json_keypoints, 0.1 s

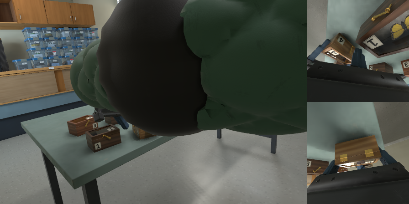R 1040 272 34, 15 63 -77, -97 23 0, 100. L 1068 342 46, 14 -47 -87, 88 46 -11, 0. Camera 423 628 298, 81 -53 -24, -57 -82 -9
{"right": {"points": [1022.7, 196.9, 125.9, 1098.7, 258.1, 33.9, 982.1, 285.7, 34.0]}, "left": {"points": [1051.8, 397.6, 150.5, 1076.9, 346.2, 44.5, 1059.3, 337.1, 46.6]}}

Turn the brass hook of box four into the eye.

{"right": {"points": [1021.9, 196.9, 124.0, 1094.4, 259.4, 32.6, 985.3, 284.7, 31.9]}, "left": {"points": [1051.5, 396.2, 147.2, 1077.0, 345.0, 41.2, 1059.0, 335.7, 43.3]}}
